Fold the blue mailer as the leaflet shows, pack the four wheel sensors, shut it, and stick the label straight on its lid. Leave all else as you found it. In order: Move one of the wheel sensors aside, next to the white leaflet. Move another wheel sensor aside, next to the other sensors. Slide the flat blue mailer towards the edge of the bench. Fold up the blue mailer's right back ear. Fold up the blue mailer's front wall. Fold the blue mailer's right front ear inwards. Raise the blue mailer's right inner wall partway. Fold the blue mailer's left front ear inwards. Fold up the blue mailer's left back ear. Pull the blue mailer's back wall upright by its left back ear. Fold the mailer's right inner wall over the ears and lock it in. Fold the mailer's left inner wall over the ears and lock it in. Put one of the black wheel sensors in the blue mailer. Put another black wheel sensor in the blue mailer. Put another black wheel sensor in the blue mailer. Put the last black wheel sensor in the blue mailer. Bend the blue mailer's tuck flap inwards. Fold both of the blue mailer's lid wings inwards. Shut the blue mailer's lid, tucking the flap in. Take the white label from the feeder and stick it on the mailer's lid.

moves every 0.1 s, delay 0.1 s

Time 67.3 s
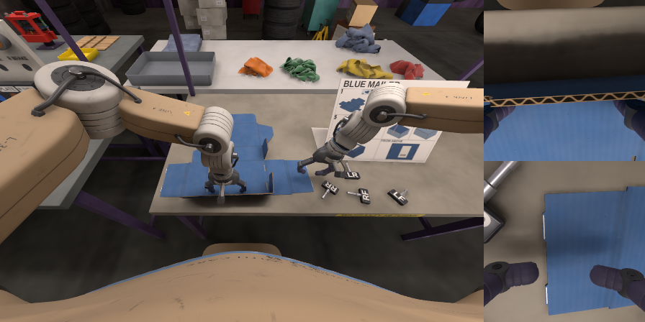C555 R561630324479598499402479499040t500472630i500528630e611537291 L486634309501600507400501499087t500552646i500448646e439539303 E500555

hold
R499498499
R499499499 Lt500494500
R498505502
R496513505500498500500 L499507498
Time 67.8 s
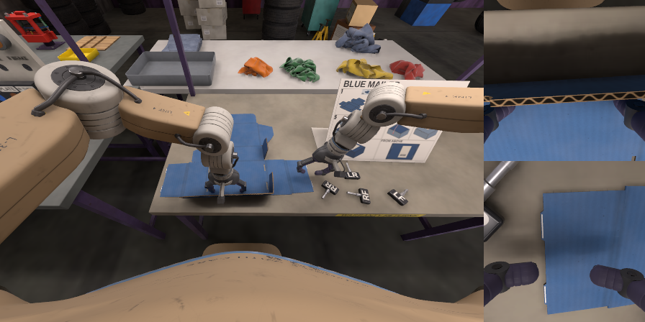C555 R561630324479598499402479499040t500472630i500528630e611537291 L486634309501600507400501499087t500552646i500448646e439539303 E500555

R495517506 Li500505501
R495516506500498500500 Lt500493501
R497510504
R498503501
